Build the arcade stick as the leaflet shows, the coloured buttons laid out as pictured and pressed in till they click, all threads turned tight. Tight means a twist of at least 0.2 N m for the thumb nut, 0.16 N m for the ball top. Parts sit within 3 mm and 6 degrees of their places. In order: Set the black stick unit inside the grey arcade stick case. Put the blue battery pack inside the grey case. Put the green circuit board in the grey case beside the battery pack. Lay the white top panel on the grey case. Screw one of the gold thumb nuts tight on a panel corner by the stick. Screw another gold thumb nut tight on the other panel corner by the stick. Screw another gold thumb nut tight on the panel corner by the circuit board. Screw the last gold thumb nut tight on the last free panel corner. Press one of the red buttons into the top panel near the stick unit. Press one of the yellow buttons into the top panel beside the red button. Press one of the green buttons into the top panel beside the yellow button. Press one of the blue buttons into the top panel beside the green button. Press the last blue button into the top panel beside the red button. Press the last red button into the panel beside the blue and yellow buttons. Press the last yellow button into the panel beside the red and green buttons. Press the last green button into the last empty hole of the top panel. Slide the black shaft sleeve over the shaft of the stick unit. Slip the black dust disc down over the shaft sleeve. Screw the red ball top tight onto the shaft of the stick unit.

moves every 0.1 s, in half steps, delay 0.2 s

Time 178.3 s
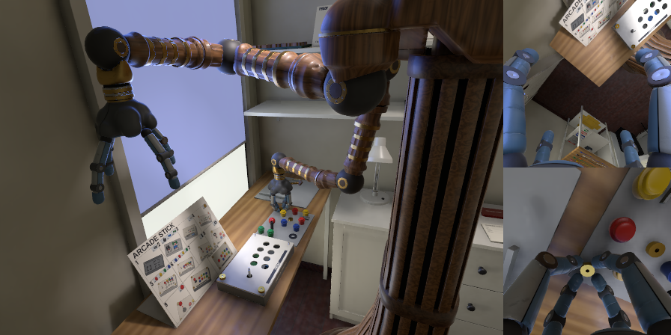C523 R525710598500600500430500428027t500476680i523500679m500523679r477500679e592634517 L428567408500600500547500588195t500610679i610500679m500390679r390500679e483507495

Ri499500500m500494500r501500500
Rt500506498i496500497m500496497r505501497
Rt500509497i491501495m500492495r509501495
Rt500511496i488501493m500489493r513501493
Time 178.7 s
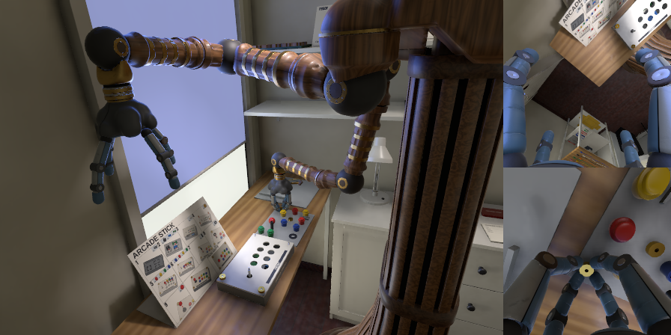C523 R525710598500600500430500428021t500477679i521499680m500518680r480499680e592634517 L428566408500600500547500588195t500610679i610500679m500390679r390500679e483507495

Rt500509496i488500494
Rr512499494
hold
Rm499489494
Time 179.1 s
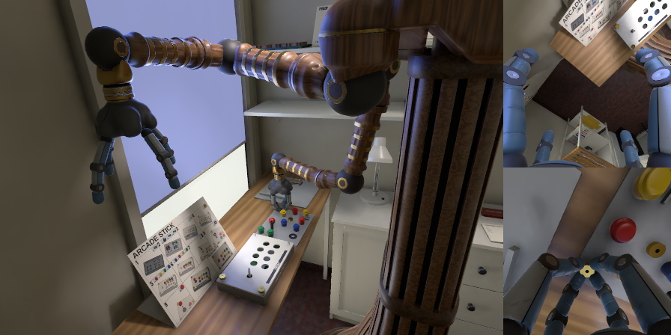C523 R525710598500600500430500428018t500481679i520500678m501518678r482500679e592634517 L428566408500600500547500588195t500610679i610500679m500390679r390500679e483507495

hold
R502498496
R502484496
R502464496
R496446483500492500500
R489436466500482500500
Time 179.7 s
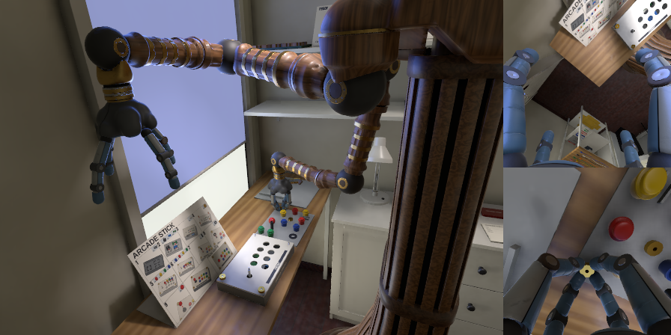C523 R525708598500600500430500428018t500480679i520500678m500518678r482500679e592634517 L428567408500600500547500588195t500610679i610500679m500390679r390500679e483507495

R478450443500470500500e523504506
R468470420498460501500i489501495
R461486408497454499500
R460492406497454499500
